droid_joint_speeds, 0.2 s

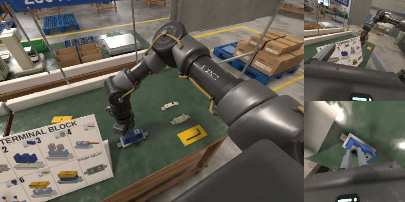R joints 97 8 -128 94 -52 4 -48, 507 -111 897, 0 0 -100, 69 -73 0, 19. L joints -17 61 40 112 -59 46 -122, 408 409 1172, 43 -90 -10, -90 -44 4, 110. Torso joints 813. Head -29 46. Camera 121 -39 1511, 61 -33 -72, -48 -88 0

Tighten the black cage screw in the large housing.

[-0.08, 0.03, 0.14, -0.04, -0.15, -0.04, -1.82, 1.00, 0.00, 0.00, -0.01, 0.00, 0.00, 0.00, -0.01, 0.00, 0.003, 0.00, 0.00]
